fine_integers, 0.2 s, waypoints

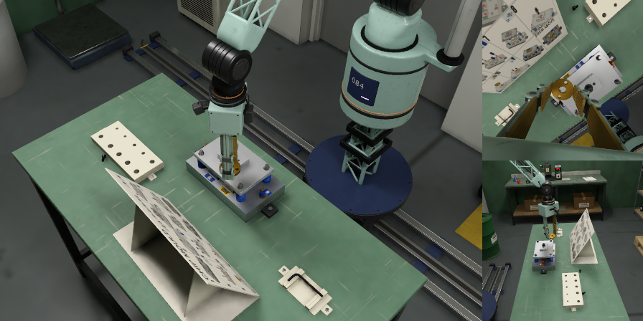R 822 55 184, 2 1 -100, -76 -65 -2, 58. Base. Camera 1390 741 1198, -44 -50 -75, -74 67 -1
82211,5492,18353,-28408,12986,-265,5819,0,0,0

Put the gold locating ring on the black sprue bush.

78513,2085,18564,-26522,16768,19,4857,-5,-7,0
